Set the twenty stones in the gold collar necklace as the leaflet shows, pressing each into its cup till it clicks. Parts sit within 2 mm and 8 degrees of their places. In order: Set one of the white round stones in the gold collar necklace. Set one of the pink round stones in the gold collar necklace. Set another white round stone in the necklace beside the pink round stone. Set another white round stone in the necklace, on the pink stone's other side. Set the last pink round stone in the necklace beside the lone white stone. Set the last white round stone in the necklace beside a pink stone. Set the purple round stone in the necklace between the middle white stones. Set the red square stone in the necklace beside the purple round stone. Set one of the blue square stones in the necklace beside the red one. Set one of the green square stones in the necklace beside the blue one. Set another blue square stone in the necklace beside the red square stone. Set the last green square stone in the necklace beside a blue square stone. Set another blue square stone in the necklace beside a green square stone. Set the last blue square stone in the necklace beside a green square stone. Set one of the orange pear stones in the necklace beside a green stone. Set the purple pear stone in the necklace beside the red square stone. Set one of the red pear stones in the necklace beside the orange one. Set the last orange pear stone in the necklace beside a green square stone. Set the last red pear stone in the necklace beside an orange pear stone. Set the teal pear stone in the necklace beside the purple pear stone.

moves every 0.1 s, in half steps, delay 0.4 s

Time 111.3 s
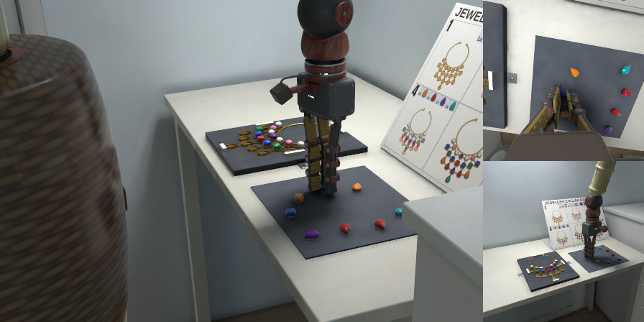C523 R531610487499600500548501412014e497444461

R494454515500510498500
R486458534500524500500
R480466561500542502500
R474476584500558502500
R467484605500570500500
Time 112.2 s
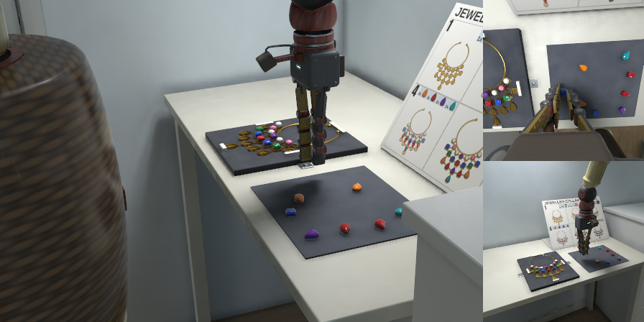C523 R526600505500600499509499400014e489438469

R462496618504582501500
R464496619504582501500
R464496617502582499500
R467496605502574499500
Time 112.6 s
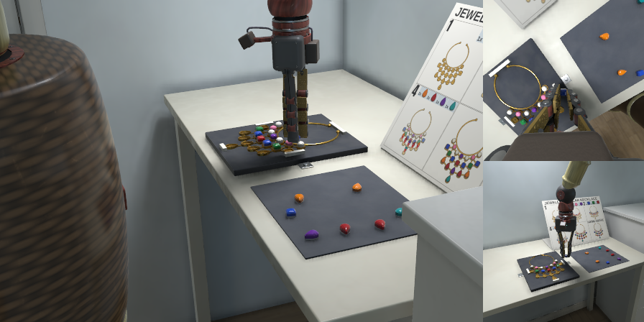C523 R519600527500600499460499408014e481444481

R472496586502560499500
R480496559504544501500
R487496536504528501500
R494496515502514500500
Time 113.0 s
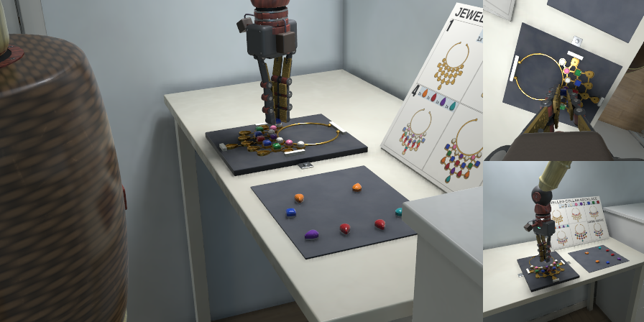C523 R512600551500600499416499445014e474453492

hold
hold
hold
R499512498
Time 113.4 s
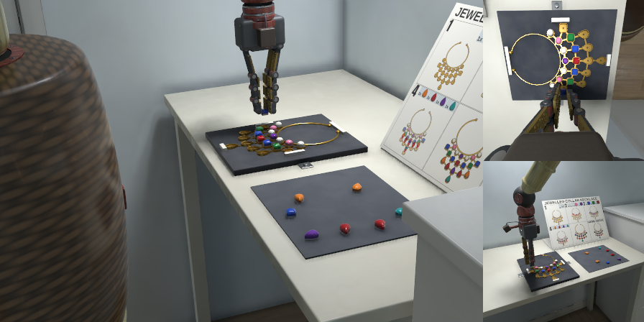C523 R508600563500600500404500471014e472457495

R497528497
R497532495
R499520498
R499510498
